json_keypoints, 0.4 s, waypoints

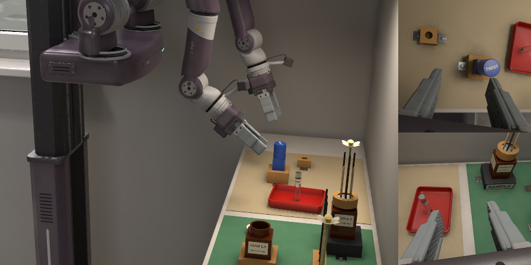R 469 -235 1036, 78 -8 -62, 3 -99 17, 60. L 484 54 1028, 38 -12 -92, -12 -99 8, 60. Base. Camera 571 -1777 1596, -15 93 -33, 99 17 2
{"right": {"points": [374.8, -225.4, 1110.2, 467.2, -195.7, 1029.2, 469.9, -274.3, 1042.6]}, "left": {"points": [437.9, 68.4, 1137.6, 478.8, 13.9, 1030.9, 488.3, 93.4, 1024.2]}, "base": [0.0, 0.0, 0.000]}

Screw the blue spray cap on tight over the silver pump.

{"right": {"points": [374.6, -225.3, 1110.3, 467.0, -195.7, 1029.3, 469.6, -274.2, 1042.7]}, "left": {"points": [399.4, 104.4, 1136.7, 465.5, 48.1, 1044.7, 471.5, 127.6, 1035.3]}, "base": [-0.1, 0.0, 0.000]}
